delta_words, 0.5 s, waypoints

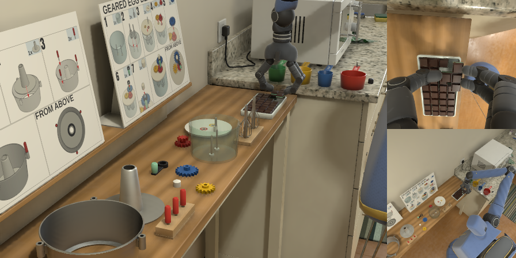R 295 594 1877, 1 100 1, 92 0 -38, 38, tips 0 -31 159, 15 30 160, -15 30 160. Base. Camera 638, 0 36 93, 100 0 0

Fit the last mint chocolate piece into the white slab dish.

R down 5 tipaway 0 close 14t500505498i500496499m500497499 B500500500
